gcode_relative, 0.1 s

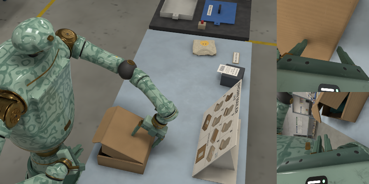R 245 -82 122, 2 96 -27, 45 -25 -86, 10. L 488 86 88, -47 -16 -87, 88 3 -48, 100. Base. Camera 842 -976 1366, -25 71 -66, 95 32 -1

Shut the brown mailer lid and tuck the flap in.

T1 G91 G1 X-1.5 Y5.8 Z-0.9 A-1.8 B1.0 C-0.2 S9.6
T2 G91 G1 X0.5 Y-0.4 Z-0.5
